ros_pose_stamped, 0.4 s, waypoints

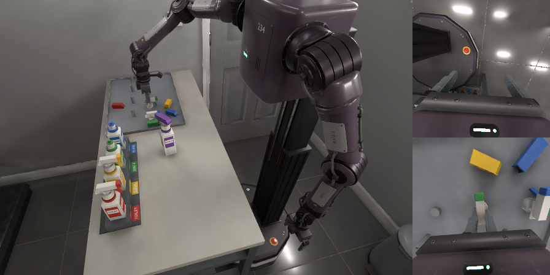R 470 -522 902, 0 0 -100, 3 100 0, 16. L -59 280 569, -1 0 -100, 0 100 0, 110. Base. Camera 453 595 1625, -20 -70 -69, -96 28 0
right_pose: {position: {x: 0.4698, y: -0.5222, z: 0.9022}, orientation: {x: 0.013, y: 1.000, z: -0.002, w: 0.001}}
right_gripper: {position: 0.0156}
left_pose: {position: {x: -0.0588, y: 0.2797, z: 0.5686}, orientation: {x: 0.000, y: -1.000, z: 0.001, w: 0.007}}
left_gripper: {position: 0.1100}
base: {forward: 0.0000, left: 0.0000, turn_left: 0.000}

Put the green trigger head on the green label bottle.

right_pose: {position: {x: 0.4778, y: -0.5028, z: 0.9663}, orientation: {x: 0.013, y: 1.000, z: -0.002, w: 0.002}}
right_gripper: {position: 0.0000}
left_pose: {position: {x: -0.0588, y: 0.2797, z: 0.5686}, orientation: {x: 0.000, y: -1.000, z: 0.002, w: 0.006}}
